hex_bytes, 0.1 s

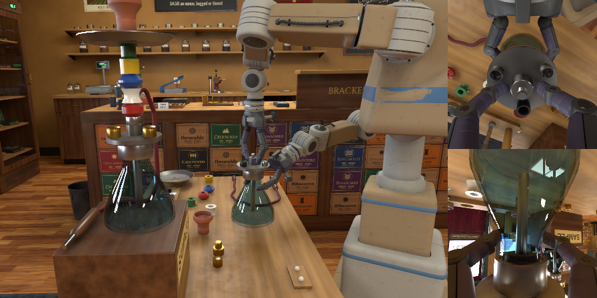R 91 342 991, -76 46 -45, 51 0 -86, 49, tips 0 -34 146, 0 32 146. L 87 257 989, -1 100 0, 54 1 -84, 34, tips 0 26 146, 0 -25 147. Base. Camera 462, 0 22 97, 100 1 0

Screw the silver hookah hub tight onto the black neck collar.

800800800800800800BB8800800800800800800800800800800800800EA48007F37F6800800800800800800
